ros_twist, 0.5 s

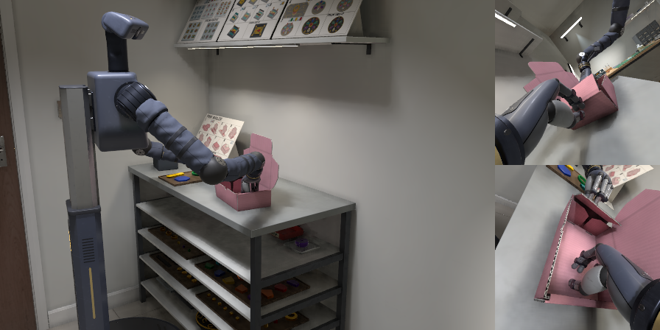R 520 -81 868, 1 -1 -100, 23 97 0, 20, tips 15 29 125, 24 65 126, 6 64 125, -10 40 66, -21 39 59. L 507 132 910, 15 -75 -65, -12 64 -76, 2, tips 15 -37 124, 23 -52 125, 6 -55 124, -10 -40 65, -22 -39 59. Base. Camera -214 -1735 1457, 40 89 -23, 91 -41 0

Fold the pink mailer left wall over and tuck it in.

right_twist: {linear: {x: 0.000, y: 0.000, z: 0.000}, angular: {x: 0.00, y: 0.00, z: 0.00}}
right_gripper: {position: 0.019}
right_thumb: {thumb_x: 0.000, thumb_y: 0.000, thumb_z: 0.000}
right_index: {index_x: 0.000, index_y: 0.000, index_z: 0.000}
right_middle: {middle_x: 0.000, middle_y: 0.000, middle_z: 0.000}
right_ring: {ring_x: 0.000, ring_y: 0.000, ring_z: 0.000}
right_little: {little_x: 0.000, little_y: 0.000, little_z: 0.000}
left_twist: {linear: {x: 0.002, y: -0.046, z: 0.036}, angular: {x: -0.16, y: -0.02, z: -0.11}}
left_gripper: {position: 0.029}
left_thumb: {thumb_x: 0.000, thumb_y: 0.026, thumb_z: 0.000}
left_index: {index_x: 0.002, index_y: -0.045, index_z: 0.003}
left_middle: {middle_x: 0.000, middle_y: -0.029, middle_z: 0.000}
left_ring: {ring_x: 0.000, ring_y: 0.000, ring_z: 0.000}
left_little: {little_x: 0.000, little_y: 0.000, little_z: 0.000}
cmd_vel: {linear: {x: 0.000, y: 0.000}, angular: {z: 0.000}}
